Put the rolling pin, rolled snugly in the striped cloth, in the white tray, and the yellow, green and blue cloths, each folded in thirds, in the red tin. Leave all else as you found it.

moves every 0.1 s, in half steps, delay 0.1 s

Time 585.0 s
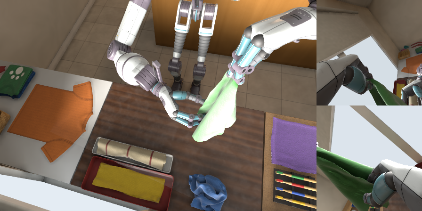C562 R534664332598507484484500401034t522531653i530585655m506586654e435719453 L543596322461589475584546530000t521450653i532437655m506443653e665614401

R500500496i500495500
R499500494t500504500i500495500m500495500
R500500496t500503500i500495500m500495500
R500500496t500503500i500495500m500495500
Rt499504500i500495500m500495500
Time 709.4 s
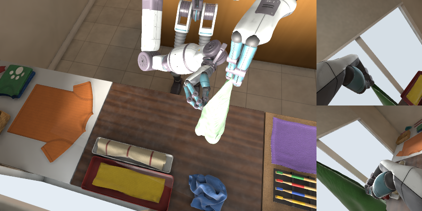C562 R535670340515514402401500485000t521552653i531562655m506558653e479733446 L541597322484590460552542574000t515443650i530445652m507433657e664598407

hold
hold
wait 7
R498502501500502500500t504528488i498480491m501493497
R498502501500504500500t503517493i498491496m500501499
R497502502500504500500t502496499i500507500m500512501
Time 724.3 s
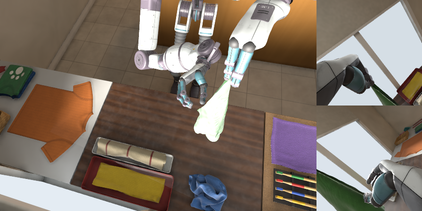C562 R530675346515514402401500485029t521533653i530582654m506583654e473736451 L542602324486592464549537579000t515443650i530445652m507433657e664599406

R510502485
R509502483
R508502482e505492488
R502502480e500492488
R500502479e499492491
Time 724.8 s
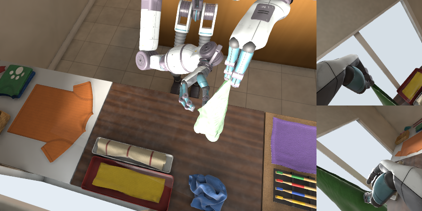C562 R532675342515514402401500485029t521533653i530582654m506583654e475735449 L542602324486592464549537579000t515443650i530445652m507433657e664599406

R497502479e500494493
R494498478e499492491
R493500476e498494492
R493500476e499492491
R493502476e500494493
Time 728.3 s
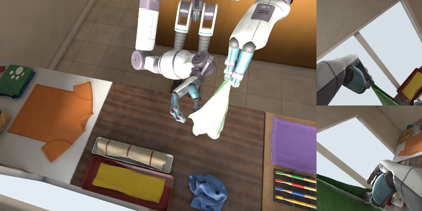C562 R523675331515514402401500485029t521533653i530582654m506583654e469732447 L542602324486592464549537579000t515443650i530445652m507433657e664599406

hold
hold
hold
hold
hold
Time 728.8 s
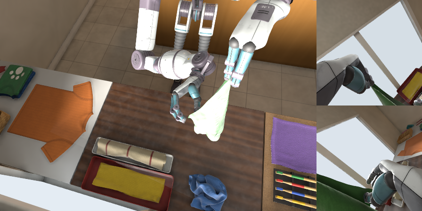C562 R523675331515514402401500485029t521533653i530582654m506583654e469732447 L542602324486592464549537579000t515443650i530445652m507433657e664599406

hold
hold
hold
hold
hold
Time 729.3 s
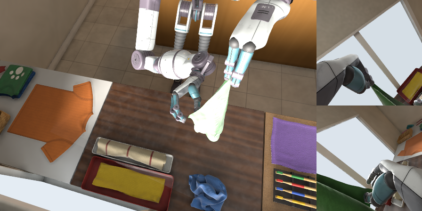C562 R523675331515514402401500485029t521533653i530582654m506583654e469732447 L542602324486592464549537579000t515443650i530445652m507433657e664599406

hold
hold
hold
hold
hold
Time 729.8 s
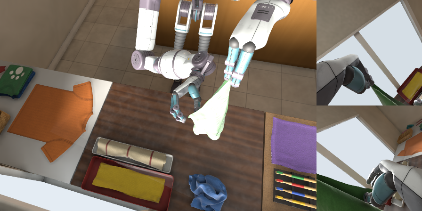C562 R523675331515514402401500485029t521533653i530582654m506583654e469732447 L542602324486592464549537579000t515443650i530445652m507433657e664599406

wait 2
R501500497500492500500
R500502496500482500500
R497502495500472500500
R496502493501468497500e436494521
R496502493501464497500
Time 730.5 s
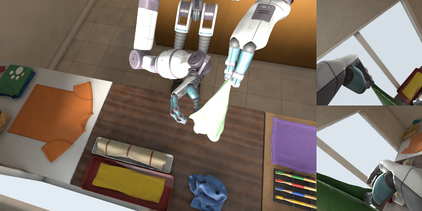C562 R523676330525514404403500475029t521533653i530582654m506583654e464732449 L542602324486592464549537579000t515443650i530445652m507433657e664599406

R498502492500464500500
R499502494500464500500
R500500493500464500500e429478518
R500500493500462500500
R500500493500462500500e422464513
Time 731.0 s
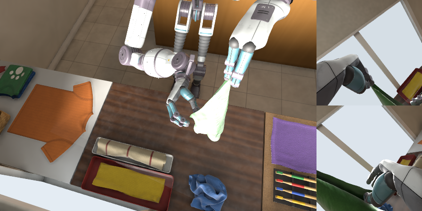C562 R525676328552514416415500447029t521533653i530582654m506583654e448729454 L542602324486592464549537579000t515443650i530445652m507433657e664599406

R500500493499462498500
R500500493499464498500
R501500495500470500500
R500498496500476500500
R501498497500486500500
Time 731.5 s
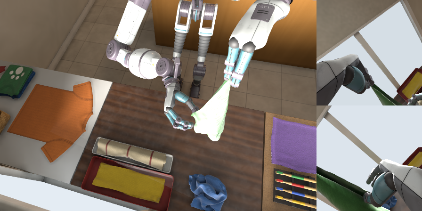C562 R526676327575514435434500425029t521533653i530582654m506583654e432721457 L541602324486592464549537579000t515443650i530445652m507433657e664599406

R499500498e483484498
Re492492498
hold
hold
hold
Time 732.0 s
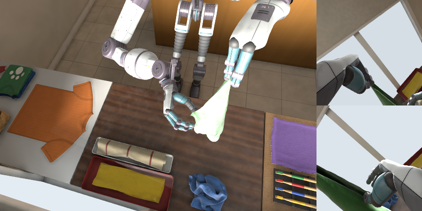C562 R527676327578514440439500421029t521533653i530582654m506583654e428717456 L542602324486592464549537579000t515443650i530445652m507433657e664599406

hold
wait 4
Rt500499500i500501500
R501500502t500502500i500498500m500496500
Rt500503500i500497500m500495500
R504502502m500495500
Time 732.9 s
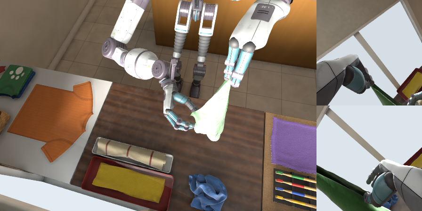C562 R527676327578514440439500421025t522535653i530581654m506579654e428717456 L542602324486592464549537579000t515443650i530445652m507433657e664599406

R504502502t500503500i500496500m500495500
R505502504t500503500m500495500
R503500505i500496500m500495500
R503500505t500503500i500496500m500495500
R504500502t500503500i500496500m500495500
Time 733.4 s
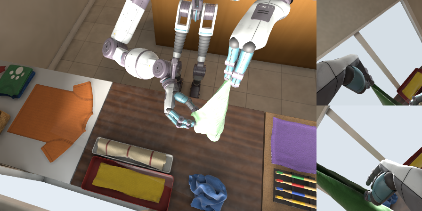C562 R528676328578514440439500421016t522538653i530576654m506573655e429718457 L542602324486592464549537579000t515443650i530445652m507433657e664599406

R504500502i500496500m500495500
R505500504t500503501i500496501m500495500
Rt499503501i500496501m500495500
R504500502t499504500i500495500m500495500
Rt500506500i500493500m500495500
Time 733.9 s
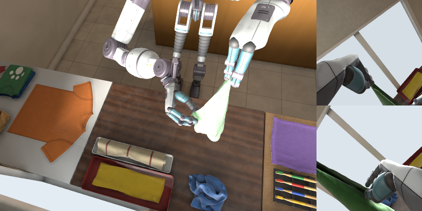C562 R529676329578514440439500421004t521543654i530570655m506565655e429719457 L542602324486592464549537579000t515443650i530445652m507433657e664599406

Rt500506500i500493500
Rt500505500i500493499
Rt500506500
Rt500508499
Rt501514496i499490497m501495498
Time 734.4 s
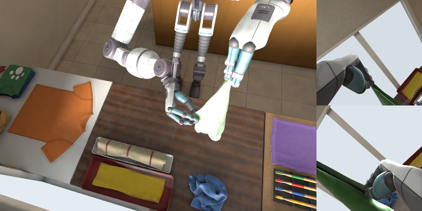C562 R529676329578514440439500421000t521547655i530564655m505562655e430719457 L542602324486592464549537579000t515443650i530445652m507433657e664599406

Rt503525490i498483493m501492495
Rt504533485i498477489m501488493
Rm501489494
Ri499477490
hold
hold
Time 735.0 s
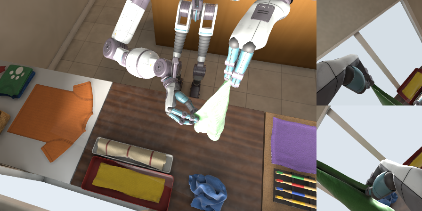C562 R529676329578514440439500421000t520549654i530563655m506561654e430719457 L542602324486592464549537579000t515443650i530445652m507433657e664599406

hold
hold
hold
hold
R488498507503498505500 L502504503500502500500
R476494511507496512500 L505510504
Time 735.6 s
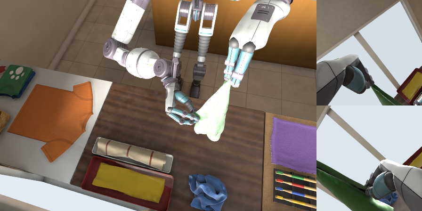C562 R528676329579515440439500421000t521549654i532561654m506561654e429718457 L542602324486592464550537578000t515443650i530445652m507433657e664599406

R464490514508496518500 L506514506502504499500
R461488516509496520500e438434501 L507514508503504498500
R455490519510496525500e433426504 L508518509504504500500
R454488520511494526500e434420506 L509518508504504500500
R453488523513494527500e438420508 L508522509504506500500
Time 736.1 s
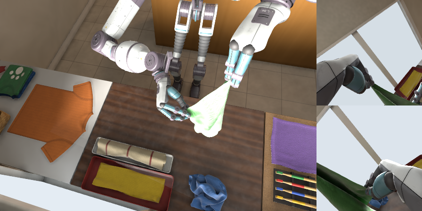C562 R520675333576531444442496419000t520549653i532561654m506561654e417706457 L543606326486593467552536578000t514443650i530445652m507433657e666601407

R450484522513494527500e442420508 L507522512503506498500
R451486524513494530500e446420510 L507524512502506499500e514510508
R454486524513494530500e453424511 L507524512503506501500e517510509
R454484524512494528500e459426512 L507524512504506500500
R456486523513494527500 L505530513504506500500
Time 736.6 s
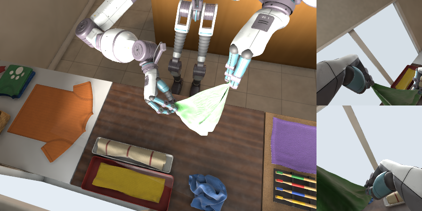C562 R506673340567556452448490415000t520550653i532561654m506561654e401684461 L545612330485594470556533576000t514443650i530445652m507433657e671604409

R457486525513494527500 L504534514504504500500
R458484527514494529500 L502534515504504500500
R457484529513494530500 L501538518503506498500
R455484530513494530500 L500540521503506498500
R458484531514494531500e478440510 L501544522504506500500e516516507
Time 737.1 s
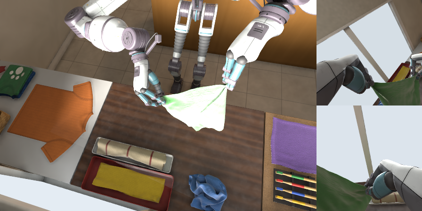C562 R496670347555574461454488412000t520550653i532561654m506561654e395672463 L546621333484595473560531574000t514443650i530445652m507433657e673608410

R461484532515494530500e482440508 L500546521504506500500e517514509
R463482533514494529500e485446506 L500546521503506501500
R465486532513494527500e488456507 L500546523503506501500
R469484530511494526500e491460505 L500546523504504500500
R473482529511496526500e496460500 L498544524503504498500
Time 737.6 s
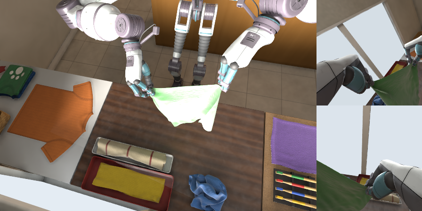C562 R485667355536589472461487409000t520550653i532561654m506561655e391659466 L546632339483596477563529572000t514443650i530445652m507433657e677613411

R477484532512496525500e494462501 L496548525503506498500
R478484534511496524500 L497550527504506500500
R478482534511496524500 L496552530504506500500
R479482535511496524500 L496554530
R482482536511494524500 L495552531503504501500
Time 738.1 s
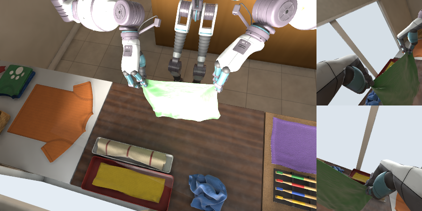C562 R479664364518597481467487406000t520550653i532561654m506561655e389650467 L545645346483597480566526570000t514443650i530445652m507433657e680617412

R483482535510494522500 L495550531504506500500e510514506
R484484532509496520500 L495546528e507510505
R485486527508498518500 L496540525502504499500e505508504
R488490523506498515500 L498534520502504499500
R491490517506498510500 L499524514
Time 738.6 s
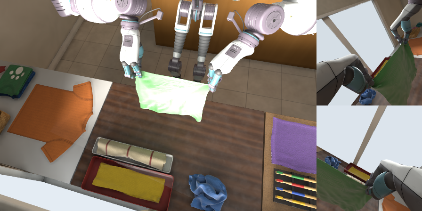C562 R474660373500599489473489404000t520550653i532561654m506561655e389643467 L543657354483597483569524568000t514443650i530445652m507433657e682621414

R493494508 L501514506
R495498503502500503500
hold
hold
hold
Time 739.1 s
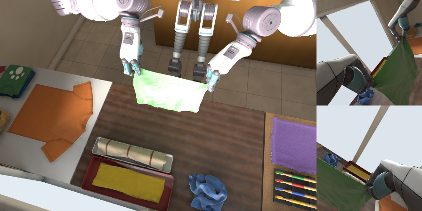C562 R473659374497599490473490404000t520550653i532561655m506561655e389642466 L543659355482597483569524568000t514443650i530445652m507433657e682622414

hold
hold
R497500499
hold
hold
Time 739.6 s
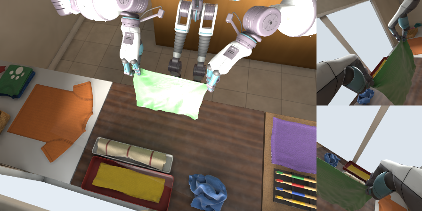C562 R473659374497599490473490404000t520550653i532561655m506561655e389642466 L543659355482597483569524568000t514443650i530445652m507433657e682622414

hold
hold
hold
hold
hold
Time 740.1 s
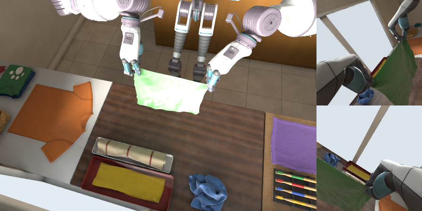C562 R473659374497599490473490404000t520550653i532561655m506561655e389642466 L543659355482597484569524568000t514443650i530445652m507433657e682622414

hold
R500504507502500499500 L506504506503500498500
R505508516505500497500 L510508513506500499500
R509510523508500498500 L515510522508500498500
R511510526510500497500e499494503 L517510525510500497500
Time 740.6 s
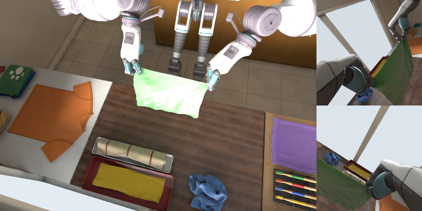C562 R475660377498600493473493404000t520550653i532561655m506561655e389642466 L544660358483598487569522569000t514443650i530445652m507433657e683623415

R511512531510500497500 L517512529511500496500
R512514532511500496500 L517514529511500496500
R513518534512500497500 L516516532511500496500
R513516534512500497500 L517516534511500496500
R513516534511500496500 L519516533513500495500
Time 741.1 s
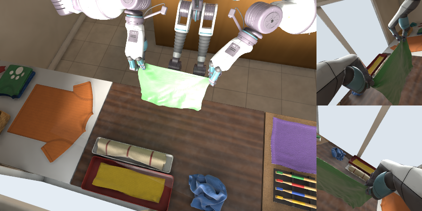C562 R478664384500600501473501404000t520550653i532561655m506561655e389642467 L547663365485599495570514570000t514443650i530445652m507433657e685623417

R513516534513500495500 L519516533513500495500
R512516532513500495500 L515514530511500496500e509498511
R511514531512500497500 L514514529511500496500
R506514527511500498500 L512514525511500496500
R505514525510500497500 L510514522510502497500
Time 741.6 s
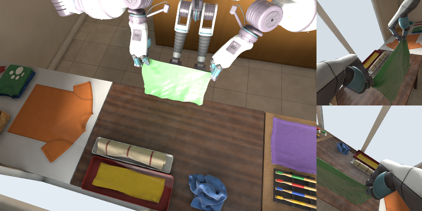C562 R481668394503599512473512404000t520551653i532561655m506562655e389643466 L551668375489599505570504571000t514443650i530445652m507433657e688624419

R505512520510500497500 L509512520510502497500
R505510520510500497500e498498504 L509510520510500497500
R505510520508500498500e495494507 L509508520510500497500
R503510521508500498500e497500506 L508510518508500498500
R504510519508500498500 L507508517508500498500
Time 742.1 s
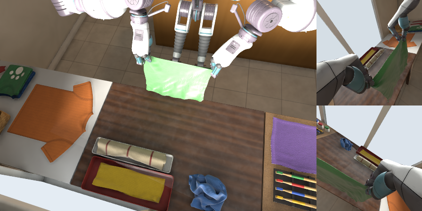C562 R483670399505598518474519405000t520551653i532561655m506562655e389643467 L552670380490599512570498571000t514443650i530445652m507433657e689625420

R502512515507500496500 L506510515508500498500
R502512511505500497500 L506510510505500497500
R501512509503500498500 L506512506503500498500
R501514502 L504512500
R497514495500500500500 L503514494500500500500
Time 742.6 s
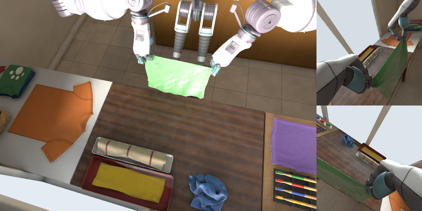C562 R484673402506597523474524406000t520551653i532561655m506562655e389644468 L553673383491598517570494571000t514443650i530445652m507433657e689626421

R495516484496500500500 L498516485496500500500
R491518477494500501500 L495518475491500501500
R490522471492500502500 L494520469491502501500
R488524468490500503500 L494524466490500503500
R489528465488500503500 L494526462490500503500e497504495
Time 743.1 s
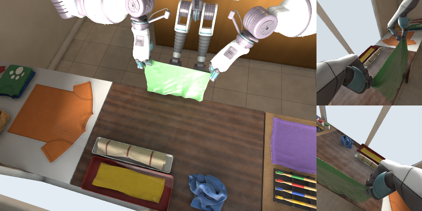C562 R482677397505598519474519405000t520551653i532561655m506562655e389647468 L552677378491599512571498571000t514443650i530445652m507433657e688627419

R490530462488500503500 L494530462488500503500
R488534459488500503500 L492532458488500503500
R487536457488500503500e497516506 L491536457488500503500
R486540455488500503500 L491538452488500503500
R485542453488500503500 L490540450488500503500
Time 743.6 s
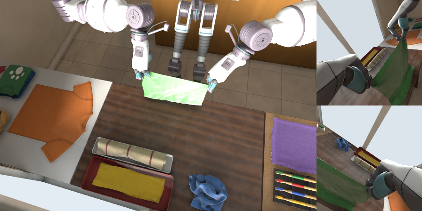C562 R479686386502600508474508404000t520550653i532561655m506562655e389652468 L549686367487599502570508571000t514443650i530445652m507433658e686630416

R484548449489500502500 L491546448489500502500
R483550447489500502500 L490552446489500502500
R482556445489500502500 L489554442489500502500e484516479
R482556445489500502500 L488556443489500502500e483516478
R483554447489500502500e503524498 L490552446490500503500e481516479
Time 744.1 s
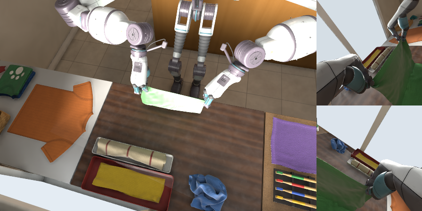C562 R476697374500600501474501404000t520550653i532561655m506561655e390658468 L545697355486599495570514570000t514443650i530445652m507433658e683634412

R484552452492500502500 L491552452492500502500
R486538460492500502500 L494538457
R490532471494500501500 L497530467496500500500
R493518483 L500516479496500500500
L501506490
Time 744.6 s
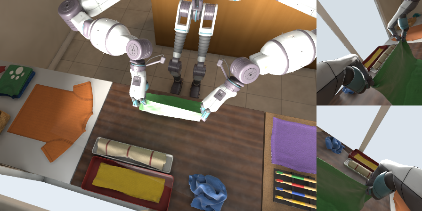C562 R474707364498600496474496404000t520550653i532561654m506561655e391663466 L543707345484598490570518569000t514443650i530445652m507433658e678638407

R497500499
hold
R497502499
hold
hold
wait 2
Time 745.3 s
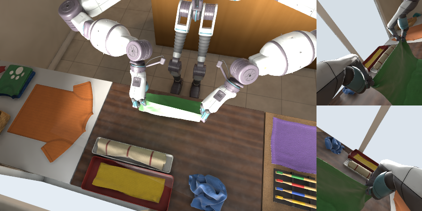C562 R473708364498600495474495404000t520550653i532561654m506561655e392664466 L542708345483598489570519569000t514443650i530445652m507433658e678639407

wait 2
R493512488497500499500 L499512487497498499500
R486524476496500500500 L494524473496498500500
R481536463496500500500 L490536462496500500500
R477540456494500501500 L486538455493500500500
R475546452492500502500e506518499 L484544452493500500500e473520477
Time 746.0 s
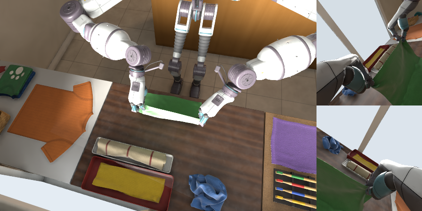C562 R471713357498600493474493404000t520550653i532561654m506561655e393667465 L540713339483598486570522568000t514443650i530445652m507433658e674642403

R475548452491500501500e506518499 L484546452491500501500e471524478
R477546456489500502500e506520499 L485546453491500501500e474528478
R477548460489500502500e506524499 L486548460491500501500e477534483
R481542467489500502500 L489542465492498502500e484532488
R484538477492500502500 L492538474490498503500e486530492
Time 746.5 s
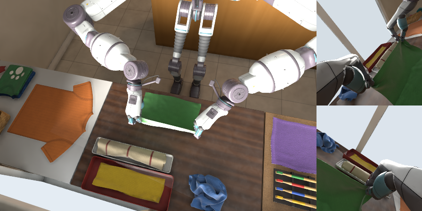C562 R466724347496599487474486404000t520550653i532561654m506561655e394671464 L535724330482596481570526567000t514443650i530445652m507433658e668647399

R489532493492500502500 L497532488491500501500e495530499
R492528502 L500526500491500501500e499530503
R495522512494500501500 L505520509
R497520515494500501500 L505520513494500501500
R499520519492500502500 L506518515494500501500
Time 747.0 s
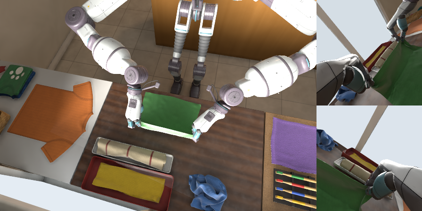C562 R465731347495598481474481405000t520550653i532561654m506561655e394675467 L534730329480595475569532565000t514443650i530445652m507433658e667655399

R500520521491500501500 L508522518491500501500
R502520524489500502500 L511518519489498502500
R503516526488500503500 L513516523488498503500
R505516529486500504500 L512514525486500504500
R506514531484500505500 L513514527483500503500
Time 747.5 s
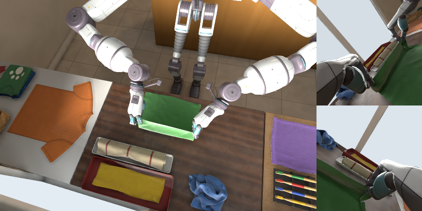C562 R466735352493596472475471408000t520550653i532561654m506561654e393680473 L535735335477592467568539562000t514443650i530445652m507433658e672664404

R506518531484500505500 L514516529483500503500
R506518531484500505500 L513518527483500503500
R506520531484500505500e495520528 L512520528483500503500e519536528
R505524532484500505500e495520528 L512522528481498504500e517536529
R506524531482500506500e498526529 L513522527481498504500
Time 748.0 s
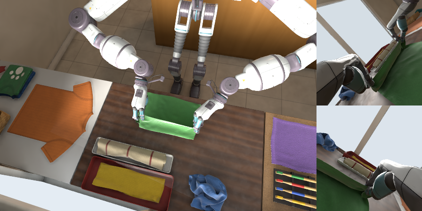C562 R468738359489591461476460412000t520550653i532560654m506561654e392685478 L537738341474586456566549557000t514443650i530445652m507433658e676672409

R506526531481500504500e499530531 L513526527481500504500
R505524529481500504500e501528530 L512524525481500504500
R504524528482500506500e500526528 L511522524481500504500
R504520523486500504500 L510516517486498504500
R504516519488500503500 L508514514489498502500
